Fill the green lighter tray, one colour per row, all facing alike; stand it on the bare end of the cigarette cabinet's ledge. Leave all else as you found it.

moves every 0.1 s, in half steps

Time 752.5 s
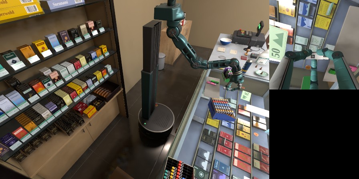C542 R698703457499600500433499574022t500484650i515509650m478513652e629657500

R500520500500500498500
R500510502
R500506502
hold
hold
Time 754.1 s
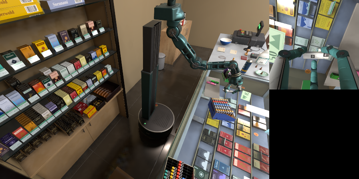C542 R698706457500600500433500574046t500469653i527516652m472516653e628658500

R500470502500502500500t500506498i493496498m508495497
R497458512507518495500t500502500i499499500m502499500
R491456523515538490500t500503499i497498499m504498499
R489472531520554484500t500509497i489494496m511494496
R488490533522564480500t500501500i498499500m502499500
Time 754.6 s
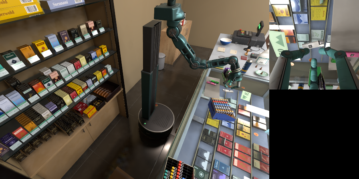C542 R697697463512599510459496591026t500478650i518511650m482510650e627659501

R491502529521570478500t500506498i492496497m508496497
R494504521519572478500t500495503i506503503m493504503
R493502511517570476500t500496502
R491500505513570475500
R490498497511572473500
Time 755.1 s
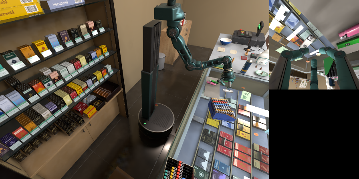C542 R695697466541591507522483596036t500474653i522513652m477513652e621665505

R487494491509570473500
R484492484507566475500
R482492482503560476500
R484494484502546482500
R489496491501528490500
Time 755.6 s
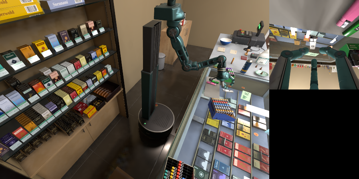C542 R692695462557581485561471574036t500473653i523513652m477513653e615669509

R494498495500512496500
hold
R502500500500500500500
hold
R500500500
R500504500502500504500
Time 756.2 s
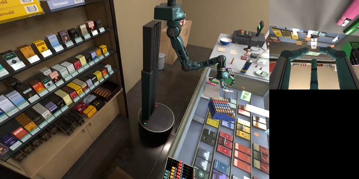C542 R691694462557580482565470570036t500473653i523513652m477513653e614670509

R502512500503500508500
R504520500504500515500
R504528500506500521500
R504534500506500519500
R504534500505502513500
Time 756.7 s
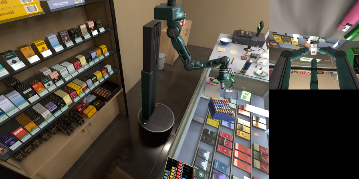C542 R692701462546588485568476569036t500473653i523513652m477513653e620666507

R502528500
R500518500500500502500
R498510502
hold
hold
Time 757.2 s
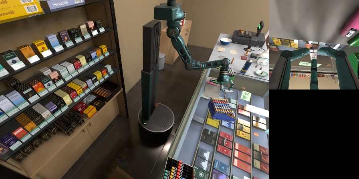C542 R692705462543589485570477568036t500474652i523513652m477513653e620666507

hold
Rt500504500i496498500m505497500
hold
R500504500t500504500i496498500
Rt500504501i496498500m505497500
Rt500502499i496497498m505497498
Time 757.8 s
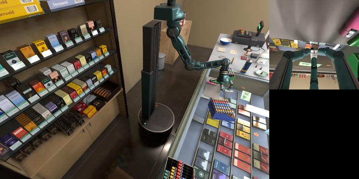C542 R692705462543589485570477568025t500479653i519511653m483510653e620666507

Rt500511495i485491492m515491492
Rt500518490i475486484m523487485
Rt500513494i482490490m513492492
Rt500507497i490494495m498501501
Rm491505506
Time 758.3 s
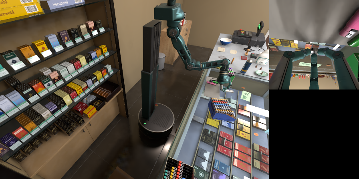C542 R692705462543589486570477568011t500480651i517510651m498501644e620666507

Ri491495496
Rt500507497
hold
R500492500498500496500i489494495m501500500
R500476500497500488500
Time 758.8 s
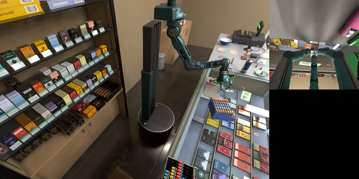C542 R692704462545588485569476568016t500480651i518510652m493504647e620666507

R509452509499500474500
R525430527502502460500
R541416545509500453500
R552414558517498454500
R555416566523498456500
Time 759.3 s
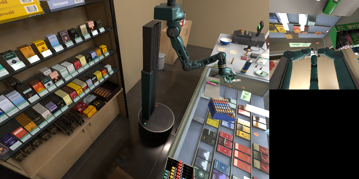C542 R701685471572569490557450566015t500480651i517510652m493504647e616669510

R552416572527498459500t500509496i488493494m502499498
R548416574531498457500t500511495i485491492m504498497
R544418577533498455500t500513494i483490491m506496496
R537418581539500452500t500515492i480488488m507496495
R531418584548504449500t500517491i478487487m507496495
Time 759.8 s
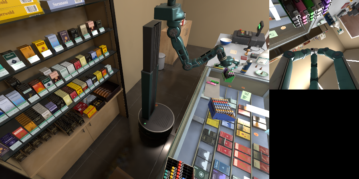C542 R714662492594534505528415545010t500480651i517510651m499501643e617669513

R521422581556506450500t500518491i478487486m505497496
R512428574564508453500m503499498
R501434566569508457500t500517491m501500500
R492444555572508464500
R485458549578506470500t500516492i479488487m499501501
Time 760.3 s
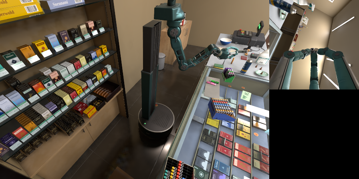C542 R717641511599490503490401486011t500481651i517510651m503498640e609674518

R479468544579504474500
R477480542581500481500
R475492542582494485500
R474502537581492491500
R474514535581490495500
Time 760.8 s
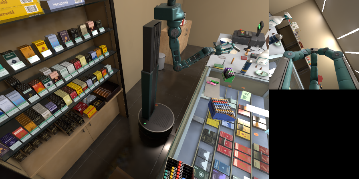C542 R710637523597477488478447418011t500481651i517510651m502499641e597678523

R474528531581488497500
R475544527582490501500
R474566515582494505500
R476588501580500509500
R477606487573506512500
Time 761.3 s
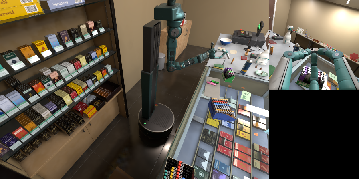C542 R703655527598494480482519404011t500481651i517510651m502499641e581680526

R478614478565512517500
R483614472552514518500
R495608473538514516500t500511495i486491492m494503504
R506588479523510513500t500506498i492495496m489506507
R515554488511506507500i492495496
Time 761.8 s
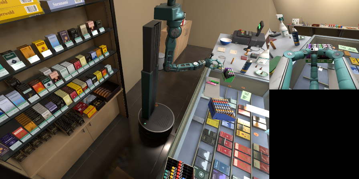C542 R701683521594517471467549419013t500480652i517510651m496503646e574680526

R515524494i492494496
R508508497500500500500t500507497i491494496m498501501
Ri491494496
Ri491494496
hold
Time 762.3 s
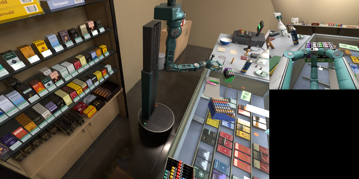C542 R702685520594517471466549420016t500480652i517510652m492505648e576680526

hold
Rm493504505
Rm490506503
hold
Rm492505501
Rm491505501
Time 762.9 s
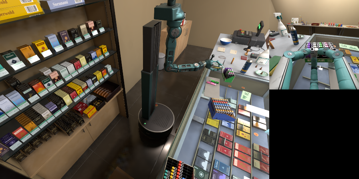C542 R702685520594517471466549420023t500480652i517510652m483510651e576680526

Rm490506502
Rm490506501
Rm490506501
hold
hold
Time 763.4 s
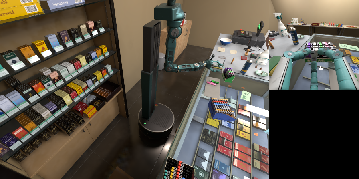C542 R702685520594517471466549420034t500480652i517510652m468518653e576680526

hold
hold
R506500499498500498500
R512498497494500497500
R517500496
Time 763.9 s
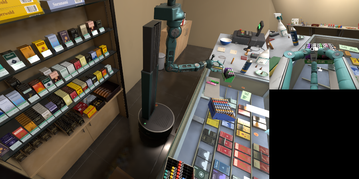C542 R704684520594515471467548419036t500480652i517510652m467519653e578680526

R519504494
R521506492
R519510494
R512512497
R506512499
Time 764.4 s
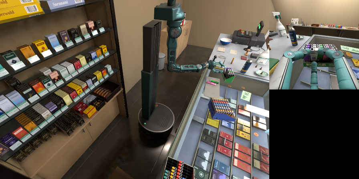C542 R709687518594515471467548419036t500480652i517510652m467519653e583680526

R502510500
R500506500
R500506500
R498504500
R498502502
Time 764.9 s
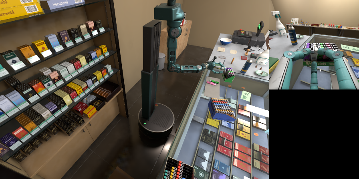C542 R709688518594515471467548419036t500480652i517510652m467519653e583680526

R496502502
R496502502
hold
R500500500501500506500
R504498500503500510500
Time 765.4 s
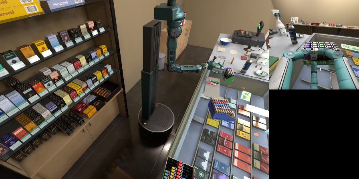C542 R708689518594518471465547419036t500480652i517510652m467519653e582680526

R508496499506500517500
R512494497508498521500
R515494494508500523500
R515496494507500525500
R515498494508500523500
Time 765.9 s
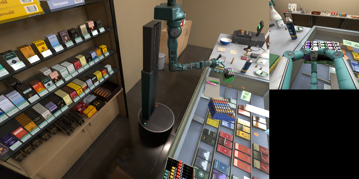C542 R712688518588538473457544421036t500480652i517510652m467519653e587680525

R513498493506502521500
R506500497505502513500
R502500500502500504500
hold
hold
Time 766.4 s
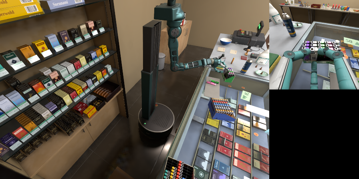C542 R713688517585545473453543423036t500480652i517510652m467519653e590679525

Rt500505498i493496497m498501500
Rt500502499i498499499m499500500
Rt500499500i501500500
Rt500499500i501501500m499500500
Rt500498500i501501500m498501500
Rt500498500i502501500
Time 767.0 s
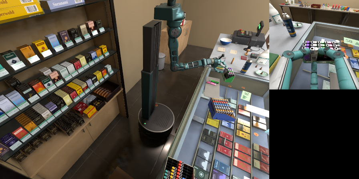C542 R713688517585545473453543423040t500478652i519511652m466520653e590679525

Rt500492500i506504500m495503500
Rt500490500i509505500m497502500
Rm499500500
Rm502499500
Rm504498499
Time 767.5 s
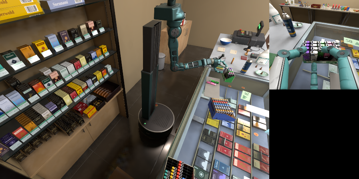C542 R713688517585545473453543423055t500467652i528516652m463521653e590679525

Rm504498499
Rm504497500
Rm504498500
Rm504497500
R500498500t500501500i499499500m501499500
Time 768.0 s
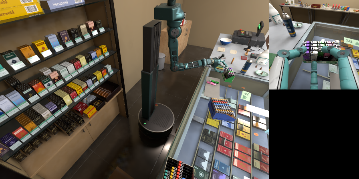C542 R713688517585545473453543423051t500467652i529517652m468518652e590679525

R496486502m504498500
R492466503496498500500i498499500m502499500
R490436499478496498500t500507498i490494497m510494497
R495412491456494497500t500500501i499500500m502499500
R506406483436492495500t500504499i494497498m506496498
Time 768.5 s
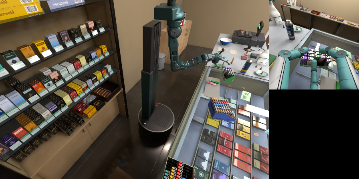C542 R711672516587537467457524413040t500471652i523513651m475514651e591679525

R517412478422490493500t500497502i505503502m497501502
R522416478418488495500i504502501
R524420483418488497500t500497501
R522426486418488497500t500499500
R519430492418486499500
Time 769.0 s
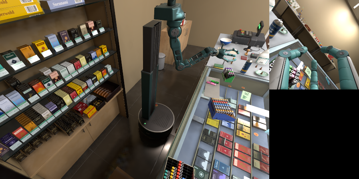C542 R717650511592504462467456416046t500469653i527516652m473516653e602676524

R516440498417486501500
R516448502417484503500
R517458506419484505500
R517468508421482507500
R515480512420480511500
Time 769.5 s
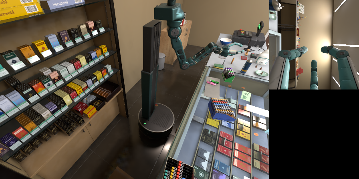C542 R722638512597486480479411461046t500469653i527516652m473516653e612673522

R513490511420478513500
R511504513422476518500
R509516513423474522500
R505528511425472524500
R501536508427470526500
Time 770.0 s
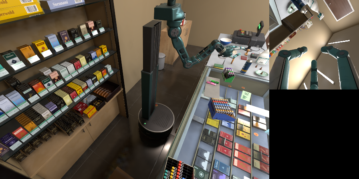C542 R724641516599499511496404529046t500469653i527516652m473516653e618669521

R494546503430468531500
R486554498432466535500
R479562492433464539500
R471568485435464541500
R460574476439464546500
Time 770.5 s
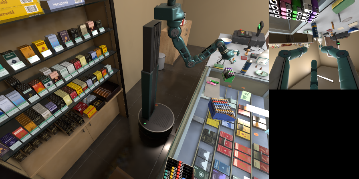C542 R718660515582550528503446584046t500469653i527516652m473516653e623666520

R453574471442462550500
R444574464446462552500
R434576457450462555500
R427574452453460557500
R421570447457460560500
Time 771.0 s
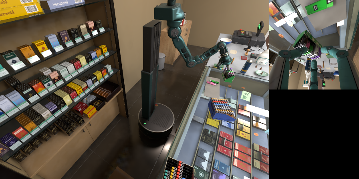C542 R700681503536592516485489598046t500469653i527516652m473516653e624665519

R419564447461464560500
R427556454468468555500
R451548470480478536500
R477538485490490517500
R492522495
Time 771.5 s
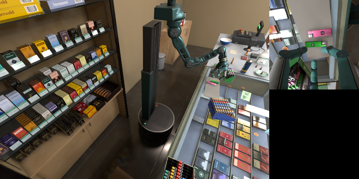C542 R685694494500600500467500594046t500469653i527516652m473516653e622667519

hold
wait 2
R500500500
R500500500500498500500
R498506496
R495512491500498500500
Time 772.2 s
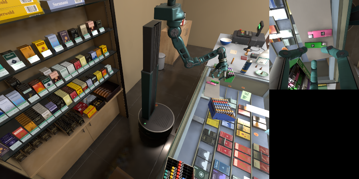C542 R685695493500600500466500594046t500469653i527516652m473516653e621668519

R489522487500496500500
R488528485500494500500
R489534487
R491534489500498500500
R495528493500498500500
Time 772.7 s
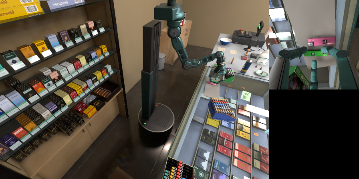C542 R682703490500600500463500593046t500469653i527516652m473516653e616670518

R498518498
R500510500
hold
hold
Rt500503500i498499500m503499500
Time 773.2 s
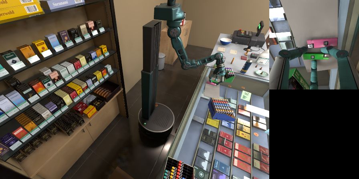C542 R682705489500600500462500593046t500469653i527516652m473515653e615671518

Rt500509500i493496500m507496500
Rt500512500i490494500m510494500
Rt500502499i498499499m503498499
Rt500505498i494496498m509495497
Rt500507497i491495496m512493495
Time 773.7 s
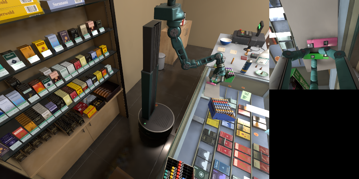C542 R682705490500600500462500593032t500477652i521512652m477513653e615671518

Rt500508497i490494496m513493495
Rt500507498m513493495
Rt500505498
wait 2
R502484498
R507470491500496500500
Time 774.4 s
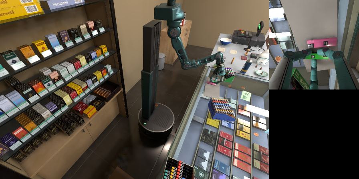C542 R682704489500600500462500593024t500483650i516509650m478512652e615671518

R528466461500484502500
R548474427502472504500
R559484402502466502500
R556496389500466500500
R546516392500472496500
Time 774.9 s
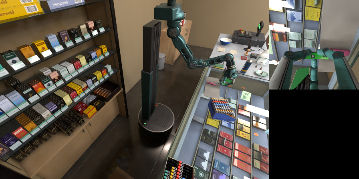C542 R692698473498600501444498582023t500483650i516509650m478512652e626661506

R534532409499478494500
R518532448498486496500
R506522485
R500514500
R500510502
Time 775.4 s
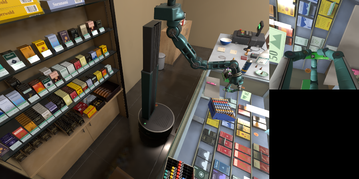C542 R698705457499600501432499574023t500483650i516509650m479512652e629657499

hold
R500502500
hold
hold
Rt500501499i496498498m511494495
Rt500495501i502501500m504498498
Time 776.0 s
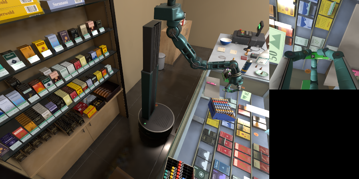C542 R698706457500600500433500574023t500483650i516509650m478512652e628657500

Rt500488502i509505502m497502500
Rt500486502i511506502m494503500
Rt500488502i510506502m494504500
Rt500495501i505503501
Rm499501500
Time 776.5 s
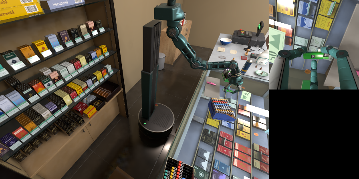C542 R698706457500600500433500574047t500468653i527516652m473516652e628658500

hold
Rt500501500
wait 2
R500480500t500505500i496498500m504498500
R500462502502506498500
R494456517511528491500t500503499i496498499m503498499
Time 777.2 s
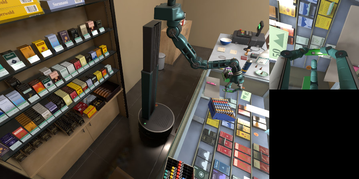C542 R698700458501600502436500577039t500473653i524514652m476514652e629657499

R486462533520552486500t500509497i488493496m511493496
R486478537524570481500t500501500i499500500m501500500
R488494533522578478500t500499501
R491502525521580476500
R492502515519580474500
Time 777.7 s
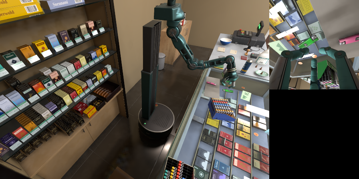C542 R696696466528595512497488599035t500474652i522513652m477513652e624662503

R492500503515582473500t500499500
R489496495511582473500
R483494486507578473500
R480492482503572472500
R484492484500556478500
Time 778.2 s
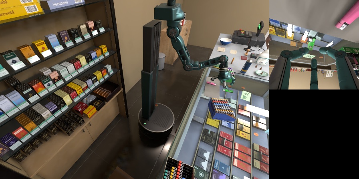C542 R692695463553584489558474577036t500473652i523513652m477513652e617668508

R489494489501536488500
R495498493501516494500
hold
R500500498500500500500
hold
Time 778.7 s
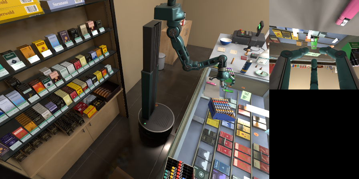C542 R691694461555582482565471570036t500473652i523513652m477513652e616669508

R500502500
R502510500502500504500
R502522502503500508500
R502534502503500510500
R502544500503500512500
